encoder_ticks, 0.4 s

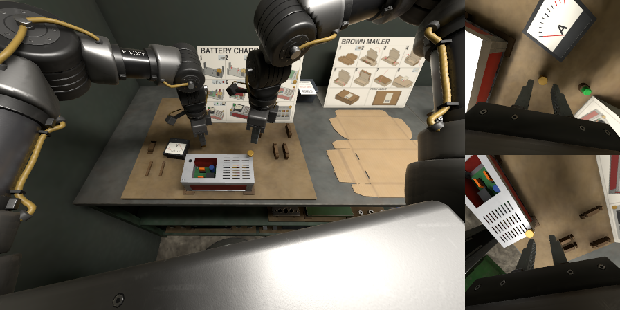R joints 120 22 -109 122 -69 20 125, 439 -150 168, 0 0 -100, 89 -45 0, 28. L joints 105 -1 -116 81 -66 19 87, 550 24 67, 0 0 -100, 100 7 0, 36. Torso joints 719. Base. Head -11 55. Camera 121 -14 544, 56 -11 -82, -19 -98 0
3413,2302,807,3431,1258,2273,3472,28,3242,2033,726,2969,1297,2262,3033,36,719,0,0,2048,1923,2674

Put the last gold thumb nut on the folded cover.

3413,2303,807,3433,1258,2273,3473,28,3202,2031,712,2956,1313,2230,3026,36,719,0,0,2048,1923,2674
